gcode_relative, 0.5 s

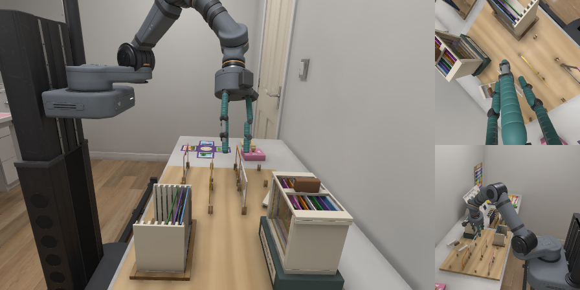R 532 -260 193, 1 -43 -90, -100 7 -5, 57. Base. Camera 472 -834 398, 3 94 -33, 100 -2 4

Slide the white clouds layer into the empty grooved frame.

G91 G1 X32.5 Y21.5 Z-20.6 A-0.8 B2.1 C2.6 S56.5
